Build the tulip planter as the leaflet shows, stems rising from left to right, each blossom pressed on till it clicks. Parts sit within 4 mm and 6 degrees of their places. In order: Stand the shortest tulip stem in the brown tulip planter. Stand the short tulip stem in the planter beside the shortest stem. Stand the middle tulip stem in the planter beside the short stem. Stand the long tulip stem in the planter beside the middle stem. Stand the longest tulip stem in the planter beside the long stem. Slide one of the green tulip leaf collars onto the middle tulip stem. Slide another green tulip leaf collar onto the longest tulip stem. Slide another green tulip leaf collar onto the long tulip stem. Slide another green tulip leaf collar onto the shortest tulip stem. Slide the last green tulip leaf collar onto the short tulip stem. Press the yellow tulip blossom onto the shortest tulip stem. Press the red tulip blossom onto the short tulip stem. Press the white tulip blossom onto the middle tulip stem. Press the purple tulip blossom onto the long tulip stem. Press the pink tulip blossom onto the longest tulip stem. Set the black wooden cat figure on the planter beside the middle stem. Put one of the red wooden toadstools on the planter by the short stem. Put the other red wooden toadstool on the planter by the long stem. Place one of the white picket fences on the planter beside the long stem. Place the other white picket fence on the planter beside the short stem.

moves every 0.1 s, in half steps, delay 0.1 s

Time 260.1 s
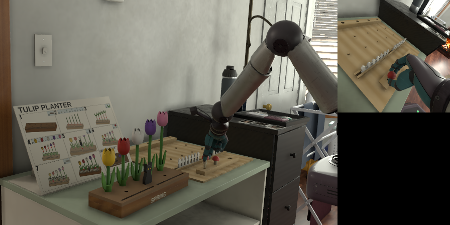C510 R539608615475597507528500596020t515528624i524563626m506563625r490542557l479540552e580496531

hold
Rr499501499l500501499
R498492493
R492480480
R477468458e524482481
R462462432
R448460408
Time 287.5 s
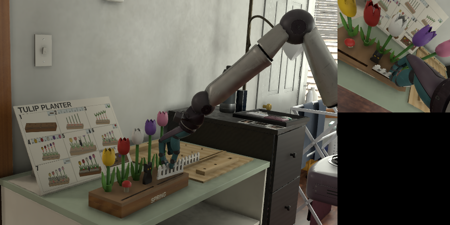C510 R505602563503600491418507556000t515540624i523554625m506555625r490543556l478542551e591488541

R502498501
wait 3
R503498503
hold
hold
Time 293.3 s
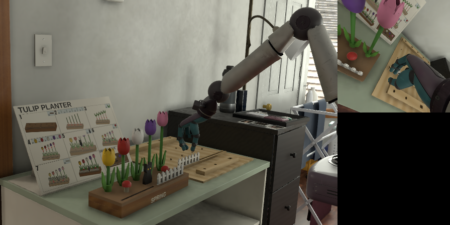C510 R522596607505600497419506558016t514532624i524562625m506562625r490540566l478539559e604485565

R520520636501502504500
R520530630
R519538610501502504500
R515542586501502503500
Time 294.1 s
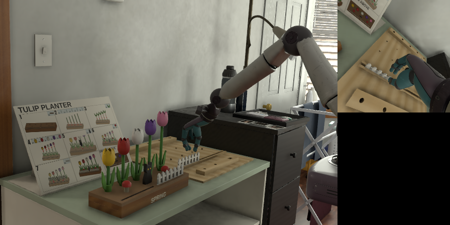C510 R526607636503600497420504559016t514532624i524562625m506562625r490540566l478539559e606497586

R501506498
hold
hold
hold
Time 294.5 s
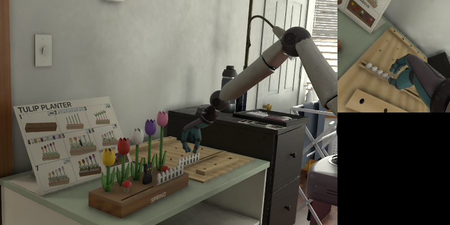C510 R526608636503600498420504559016t514532624i524562625m506562625r490540566l478539559e605497586

R502512501
R502524501
R502536501
R503536499
R501524498
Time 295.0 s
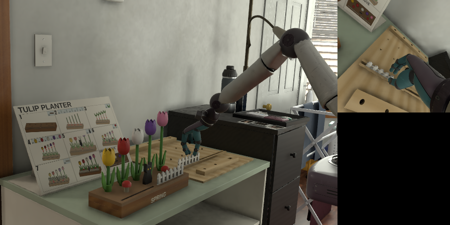C510 R526612636503600498420504559016t514532624i524562625m506562625r490540566l478539559e603500588

hold
hold
hold
Rt501505500i500496500m500496500
hold
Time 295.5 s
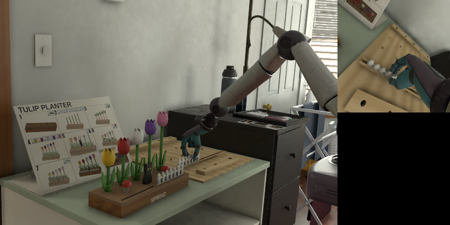C510 R526614636503600498420504559015t514532624i524562625m506562625r490540566l478539559e602501588

Rt500505500i500496500m500495500
Rt500505500i500496500m500495500
Rt500505500i500496500m500495500
Rt500505500i500495500m500495500
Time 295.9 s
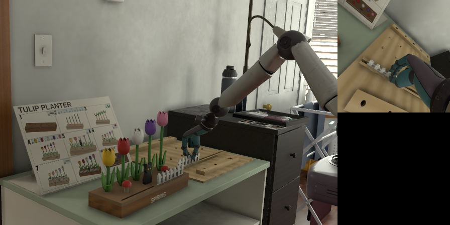C510 R526614636503600498420504559003t515538625i524556625m506556626r490540566l478539559e602501588

Rt500500499i500495500m500501500
Rt500507498i499499499m500498499
Rt501514495i499497498m499495497r500500497l501500498
Rt502520493i498494497m499492496
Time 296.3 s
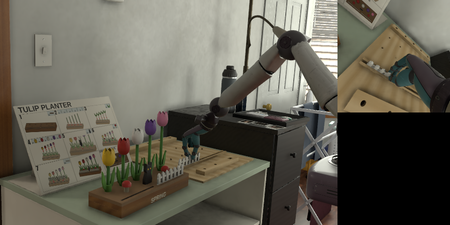C510 R526614636503600498420504559001t515539625i524555626m506555626r490540566l478539559e602500588

Ri498492497m499491496r500500497l501500497
R503492499t501511496i499494498m500493497r500500497
R502484501r500500497l500500498
R502478501r500500497l500500498
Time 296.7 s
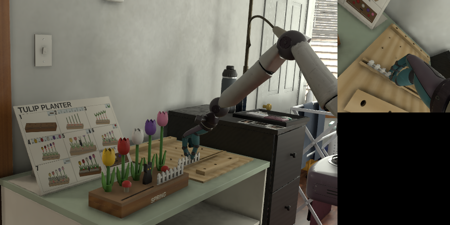C510 R526614636503600498420504559000t515541624i524555625m506555626r490540562l479539556e603500588

R502476501r500500497l500500498
R503482499
Rr500501497l500501498
R501494498
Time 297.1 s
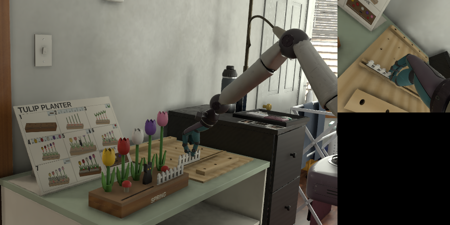C510 R526610636503600498420504559000t515540624i524555625m506555625r490540559l479540554e604499587

hold
Rt500512496r499501499l500501499
hold
hold
R502482488r500501499l500501499
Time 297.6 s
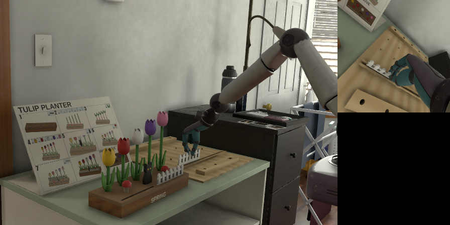C510 R526610636503600498420504559000t515540624i524555625m506555625r490542557l478541552e604499587

R498466474
R496448444
R492440414
R491438393501500498500e503446414
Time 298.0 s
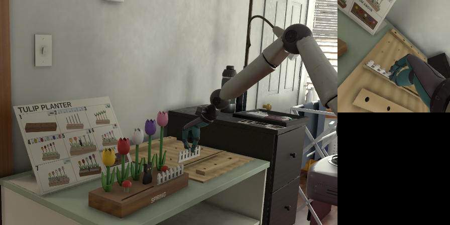C510 R525603628503600498420504559000t515540624i524555625m506555625r490542556l478542551e605493580

R488442382
R488448377503498499500
R485454374503498499500r500501500
R481458373501498496500
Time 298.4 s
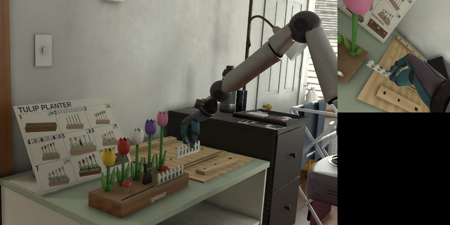C510 R522593605504600499419503559000t515540624i524555625m506555625r490543556l478542551e605484563

R479462372501498496500
R477468373501498496500
R473472372
R466476374501498496500
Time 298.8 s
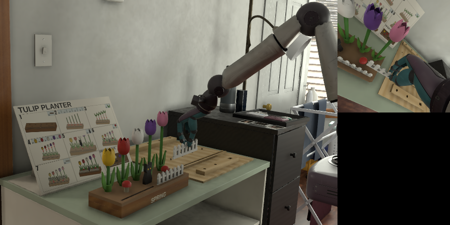C510 R519589586505600500419504558000t515540624i524555625m506555625r490543556l478542551e605481548

R457482375
R447488378503498497500
R439494383
R431500387503498497500
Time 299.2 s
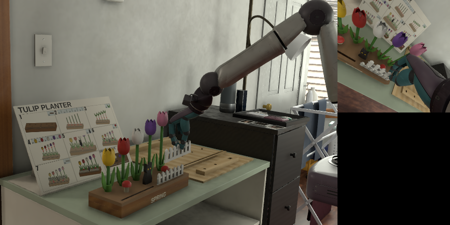C510 R509586563507600502418505557000t515540624i524555625m506555625r490543556l478542551e601481538

R426504391e445530464
R421510394501498498500
R417516397501498498500
R416526401503498499500
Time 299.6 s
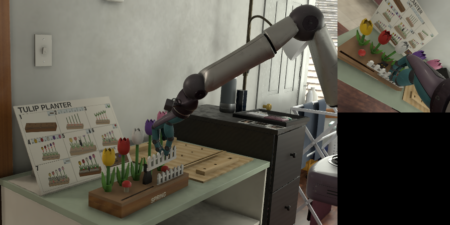C510 R497588548509600503418506557000t515540624i524555625m506555625r490543556l478542551e592487532

R420538406
R439550426
R458558449500500500500
R480550474
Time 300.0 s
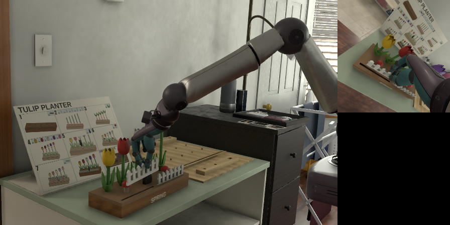C510 R485596534510599504418506556000t515540624i524555625m506555625r490543556l478542551e581497525

R491536488t500511496
R501520498
R503512499
hold
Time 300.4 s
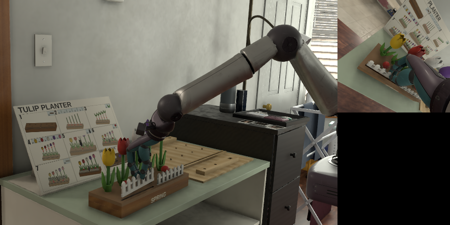C510 R484601532510599504418506556000t515540624i524555625m506555625r490543556l478542551e578500524

hold
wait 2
R504500501
R502502501
R502506501
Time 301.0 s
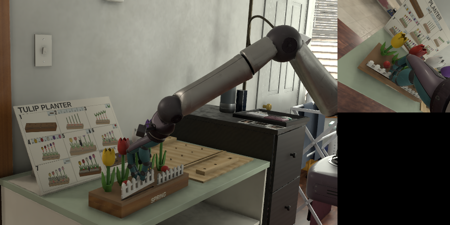C510 R484602532510599504418506556000t515540624i524555625m506555625r490543556l478542551e578500524

R502506501
R502506501
R504506501
hold
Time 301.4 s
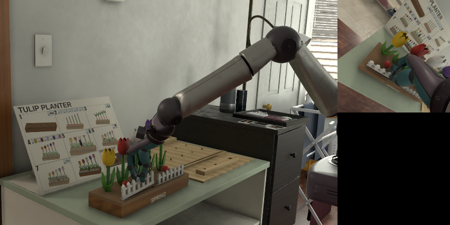C510 R484603533510599504418506556000t515540624i524555625m506555625r490543556l478542551e577501523

R502502501
hold
hold
hold
hold
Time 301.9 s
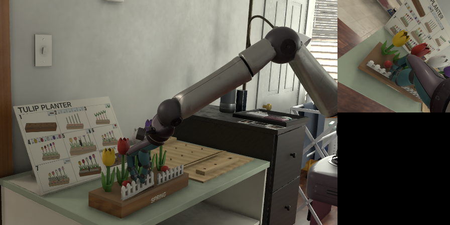C510 R483604533510599504418506556000t515540624i524555625m506555625r490543556l478542551e577501523

hold
R503500499
hold
R503502499
R503500499497502503500
R504502501494502504500
R505504504492500506500
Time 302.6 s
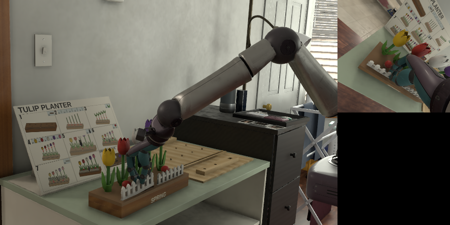C510 R483604532509600503418506557000t515540624i524555625m506555625r490543556l478542551e577501523

R506508506489500507500
R505510504
R505512504
R504510501
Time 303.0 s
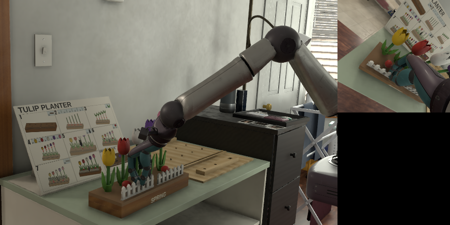C510 R484606533506600498418506556000t515540624i524555625m506555625r490543556l478542551e577501525

hold
hold
Rt500510497
Rt500504499i499498499m500497499
